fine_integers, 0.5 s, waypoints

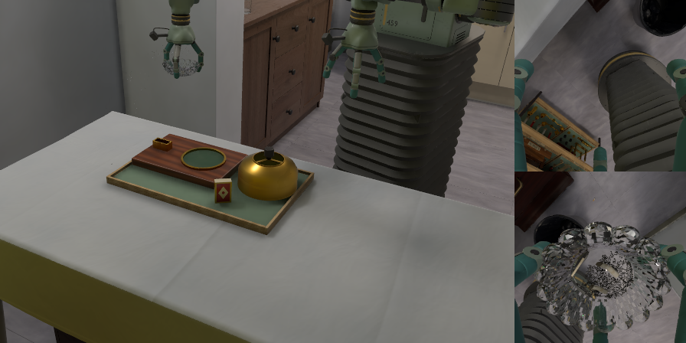R 431 -618 798, 5 3 -100, -85 -53 -6, 101, tips 0 -61 146, 50 31 145, -49 28 146. L 450 34 932, 0 0 -100, 0 -100 0, 142, tips 0 82 147, 71 -41 147, -71 -41 147. Base. Camera 1640 657 1408, -69 -53 -49, -63 78 4
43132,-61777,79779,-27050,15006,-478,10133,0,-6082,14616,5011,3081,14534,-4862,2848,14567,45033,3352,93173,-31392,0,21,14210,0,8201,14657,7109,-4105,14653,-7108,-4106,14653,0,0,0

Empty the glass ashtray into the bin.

43807,-52092,69930,-25644,14523,-1608,8636,0,-3612,14525,1740,1000,14070,-1575,912,13970,45060,3380,93159,-31394,1,31,14210,0,8202,14656,7109,-4105,14653,-7108,-4105,14653,6,-2,-3
